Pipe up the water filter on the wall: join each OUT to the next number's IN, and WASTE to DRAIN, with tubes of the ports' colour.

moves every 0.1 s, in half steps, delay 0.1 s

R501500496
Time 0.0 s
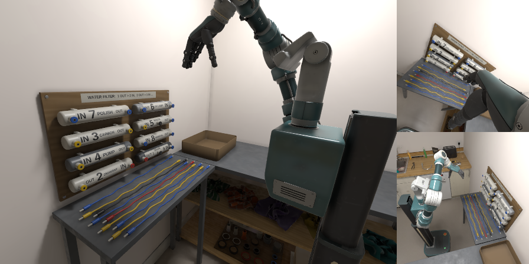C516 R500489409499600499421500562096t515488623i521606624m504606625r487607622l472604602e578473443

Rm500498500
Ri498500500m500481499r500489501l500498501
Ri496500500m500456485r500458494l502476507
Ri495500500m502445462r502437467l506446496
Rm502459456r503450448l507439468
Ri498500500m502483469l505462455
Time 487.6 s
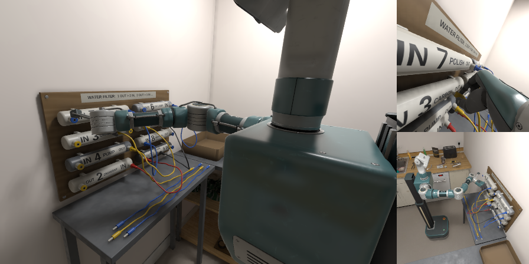C516 R418558441478576561517441579002t517535624i516558625m507545563r490543556l478542551e503534416

R539502518517518509500
R549506514515516507500
R551510509514514506500e514480512
R549514508513512507500e504436499
R548512509513512507500t500513496i502488496e502422490
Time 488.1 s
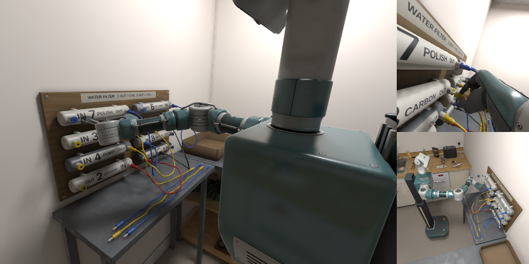C516 R428559447483564575532432566002t517535624i516558625m507545563r490543556l478542551e506533418

R534512512510510504500t500516495i502486495e496462490
R514510514506508503500t500518494i503483494e494496494
R496508513t500516494i503484494
R489502508500502500500t499510497i502489497
R491498503
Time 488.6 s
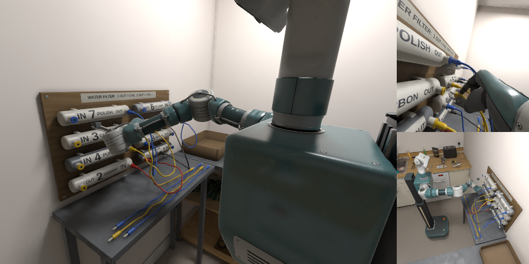C516 R435562451486557581540429558001t517536624i516558625m507545563r490543556l478542551e506524417

hold
Rt499512496
R500498497
hold
hold
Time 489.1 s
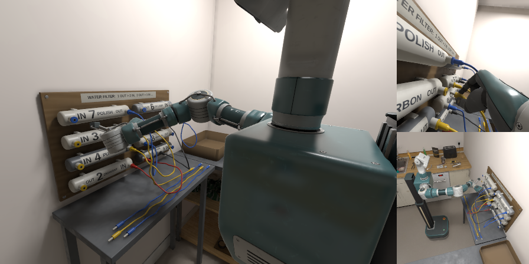C516 R434562452486557581540429558001t517535624i516558626m507545563r490543556l478542551e505524416

hold
hold
hold
R499498499499496496500
R496498501496492493500
R496496501496492493500
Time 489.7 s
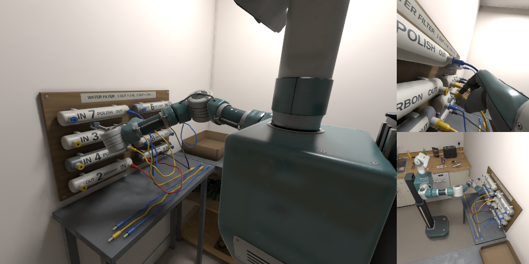C516 R433562452486559579536429560001t516535624i516558626m507545563r490543556l478542551e506523416

R499496501497494494500
R499498499499496496500
R500498497499498499500
hold
hold
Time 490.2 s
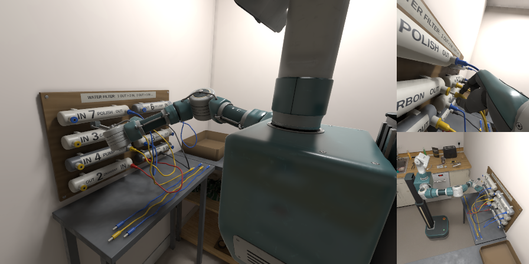C516 R432562452485561578533429562001t516535624i516558626m507545563r490543556l478542551e507523417

R499500499
R494500500
hold
R497498497
hold
